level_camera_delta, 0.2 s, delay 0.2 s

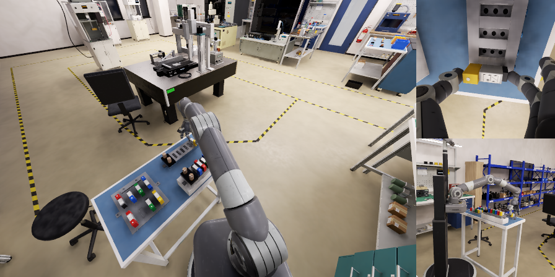R -114 747 714, 10 99 -9, -71 14 69, 74, tips 0 -49 175, 30 98 175, 0 49 178, -30 95 176. Base. Camera 809, 0 72 70, 100 0 0

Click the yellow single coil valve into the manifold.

R499485499500500500522t500487500i500518489m500510500r500520489 B500500500
